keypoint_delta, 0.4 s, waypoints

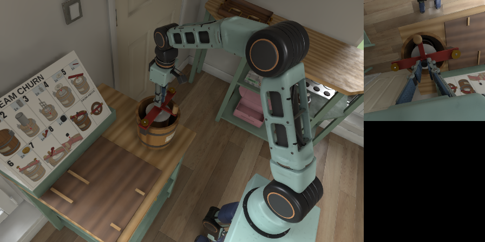R 27 705 643, 0 100 0, -44 0 -90, 18. Base. Camera 1749, 12 78 61, 99 -16 0

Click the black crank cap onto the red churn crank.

R500501500507500514493500486 B500500500
